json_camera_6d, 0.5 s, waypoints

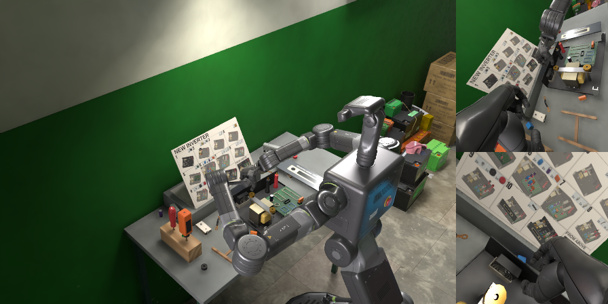R 95 162 1988, 1 82 57, -72 -40 57, 19, tips 15 23 124, 15 71 125, 6 43 74, -10 40 66, -21 39 60. L -19 196 1641, 1 82 57, -1 58 -82, 27, tips 16 -18 107, 16 -76 107, 6 -43 74, -10 -40 66, -21 -39 60. Base. Camera 1375, -1 -82 -57
{"right": {"position": [0.095, 0.162, 1.988], "rotation": [-0.697, 0.413, -0.586, -0.717, -0.395, 0.574], "gripper": 0.019, "thumb": [0.015, 0.023, 0.124], "index": [0.015, 0.071, 0.125], "middle": [0.006, 0.043, 0.074], "ring": [-0.010, 0.040, 0.066], "little": [-0.021, 0.039, 0.060]}, "left": {"position": [-0.019, 0.196, 1.641], "rotation": [1.000, -0.003, -0.016, -0.011, 0.575, -0.818], "gripper": 0.027, "thumb": [0.016, -0.018, 0.107], "index": [0.016, -0.076, 0.107], "middle": [0.006, -0.043, 0.074], "ring": [-0.010, -0.040, 0.066], "little": [-0.021, -0.039, 0.060]}, "base": [0.000, 0.000, 0.000]}

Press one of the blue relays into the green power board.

{"right": {"position": [0.099, 0.182, 1.997], "rotation": [-0.690, 0.416, -0.592, -0.724, -0.393, 0.567], "gripper": 0.021, "thumb": [0.015, 0.022, 0.124], "index": [0.015, 0.072, 0.125], "middle": [0.006, 0.043, 0.074], "ring": [-0.010, 0.041, 0.065], "little": [-0.021, 0.039, 0.059]}, "left": {"position": [-0.018, 0.196, 1.641], "rotation": [1.000, -0.003, -0.015, -0.011, 0.575, -0.818], "gripper": 0.027, "thumb": [0.016, -0.018, 0.107], "index": [0.017, -0.077, 0.107], "middle": [0.006, -0.044, 0.073], "ring": [-0.010, -0.040, 0.066], "little": [-0.021, -0.039, 0.060]}, "base": [0.000, 0.000, 0.000]}
